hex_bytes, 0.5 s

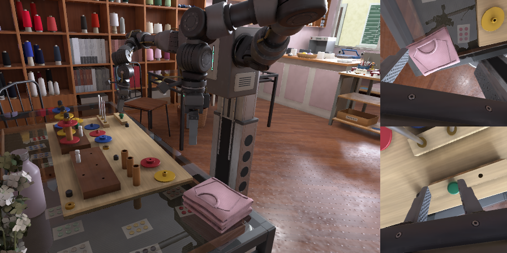R -378 448 1406, -19 98 -8, -39 0 92, 46. L 14 284 697, 0 100 0, -7 0 100, 110. Base. Camera 548, 1 36 93, 100 -4 0

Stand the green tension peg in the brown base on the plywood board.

7AC89A838800800800959800800800800800800000800800800
